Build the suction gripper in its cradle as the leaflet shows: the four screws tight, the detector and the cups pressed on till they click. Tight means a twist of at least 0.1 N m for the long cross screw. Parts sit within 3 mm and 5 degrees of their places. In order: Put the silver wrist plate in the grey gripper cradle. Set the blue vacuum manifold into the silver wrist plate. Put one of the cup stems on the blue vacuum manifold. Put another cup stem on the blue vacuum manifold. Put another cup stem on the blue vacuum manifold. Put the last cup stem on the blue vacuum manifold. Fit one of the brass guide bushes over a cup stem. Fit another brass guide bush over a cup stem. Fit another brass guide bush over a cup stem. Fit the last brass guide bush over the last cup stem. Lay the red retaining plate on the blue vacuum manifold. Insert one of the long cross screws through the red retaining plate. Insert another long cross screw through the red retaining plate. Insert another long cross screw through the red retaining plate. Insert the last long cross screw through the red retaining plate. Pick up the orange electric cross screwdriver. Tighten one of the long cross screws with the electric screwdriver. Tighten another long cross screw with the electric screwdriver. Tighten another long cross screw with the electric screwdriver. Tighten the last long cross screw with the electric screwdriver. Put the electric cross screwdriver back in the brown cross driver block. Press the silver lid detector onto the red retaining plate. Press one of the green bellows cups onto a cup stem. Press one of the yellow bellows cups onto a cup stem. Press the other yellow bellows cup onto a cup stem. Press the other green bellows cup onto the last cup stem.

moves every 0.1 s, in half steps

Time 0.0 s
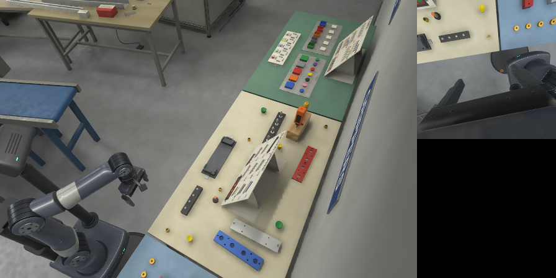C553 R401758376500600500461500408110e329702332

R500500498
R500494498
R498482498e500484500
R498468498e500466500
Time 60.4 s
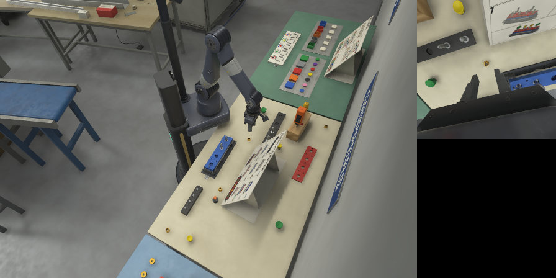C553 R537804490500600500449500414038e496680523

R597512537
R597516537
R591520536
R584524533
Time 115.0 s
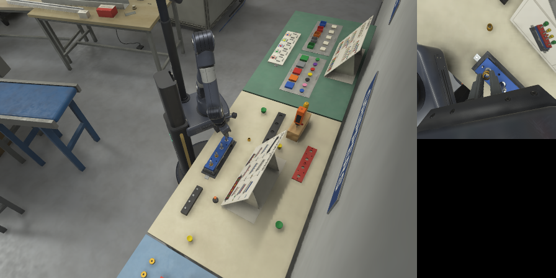C553 R498809484521597511549500413016e478679517

R500510500
R500510500
R500510500
R500510500
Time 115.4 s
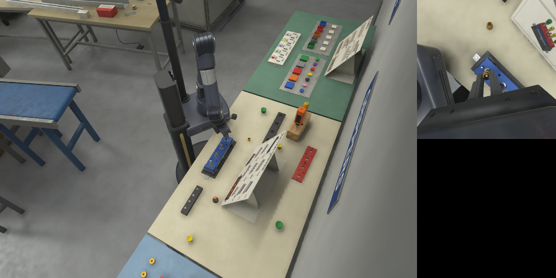C553 R497811484521597511549500413016e479679515

R500510500
R502510502
R502510502
R500510500
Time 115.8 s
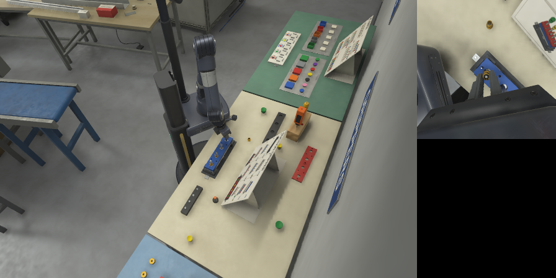C553 R498814484521597511549500413016e479680512

R500510500
R500510502
R500510502
R500510500
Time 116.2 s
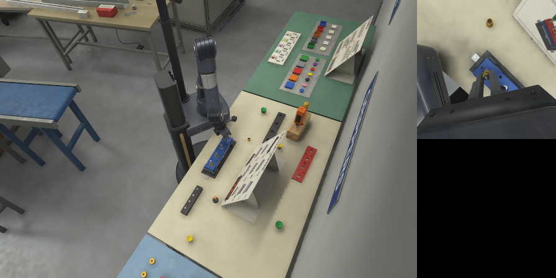C553 R497816484521597511549500413016e480681509

R502510500
R502510500
R500510502
R500510502
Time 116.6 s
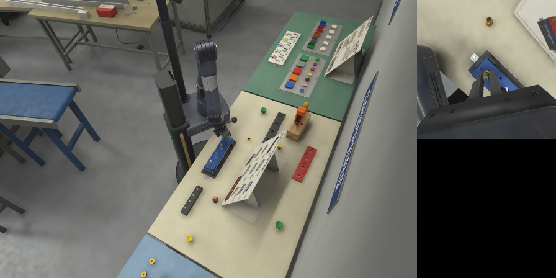C553 R498818484521597511549500413016e480682506

R500508500
R500510500
R500510500
R500510502
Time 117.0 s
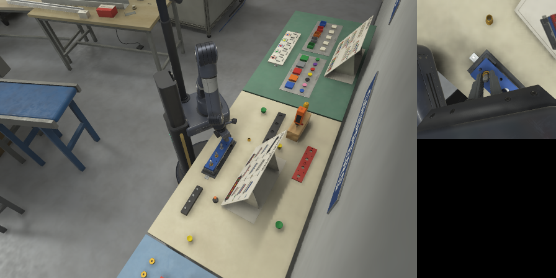C553 R498821484521597511549500413016e481684503

hold
hold
R502500500
hold
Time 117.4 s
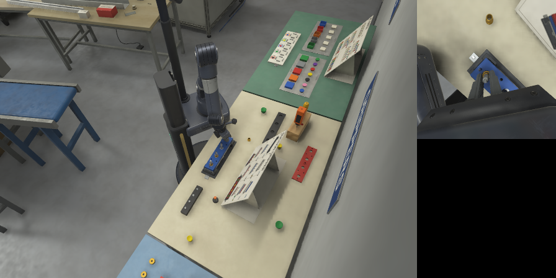C553 R497821484521597511549499413016e481684502

hold
hold
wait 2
R500500502500500500515
R500500502500500500508
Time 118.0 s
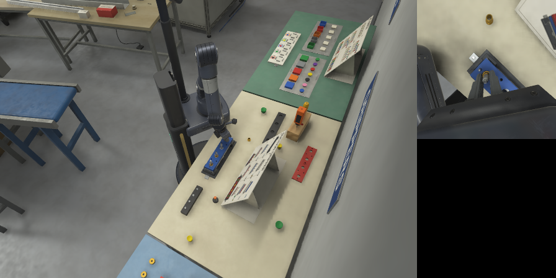C553 R498821484521597511549500413021e481684502

hold
hold
R500490500
R500474500
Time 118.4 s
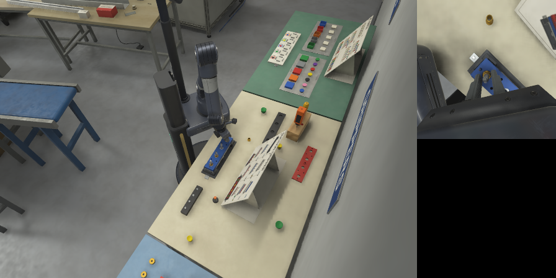C553 R498820484521597511549500413024e481684503

R500458500
R502448500
R515450504498504502500
R537462508497514506500
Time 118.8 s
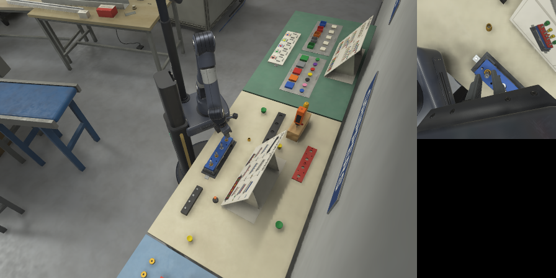C553 R500809485520597510547499412024e479679516

R562482513495524511518
R580502515495530513500
R586520516495532513500
R586530516497534512500
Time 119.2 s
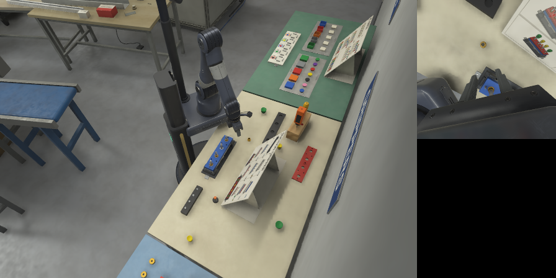C553 R514810488513599503529499404042e486678521

R582538517497534512500
R572546516497532512500
R556548512499526510500
R537548508499522508500
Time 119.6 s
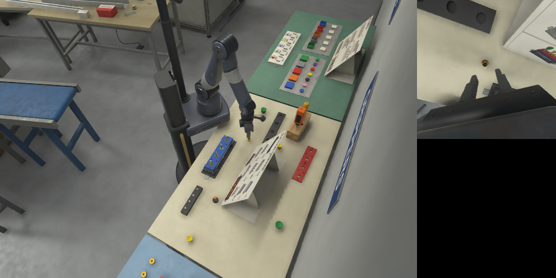C553 R529819491504600500507500400042e502684514

R521542506501516506500
R508534503500508504500
R502522500
R500512500
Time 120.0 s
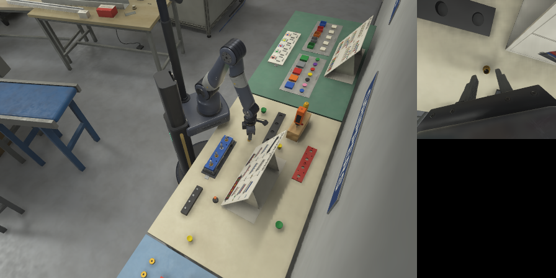C553 R532827491500600500499500400042e511689510

hold
hold
hold
R498510500
R498522500500502500488
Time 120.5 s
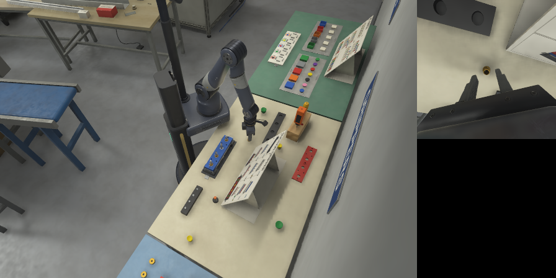C553 R532829491501600500499500400042e512690509

R498532500
R500532500
R500524500
R500512500
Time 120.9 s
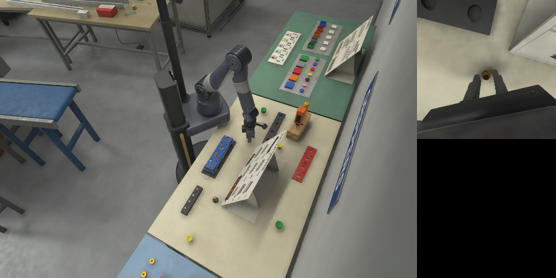C553 R532834491500600500498500400030e517694505

R500504500
hold
hold
R498500500502500500470
hold
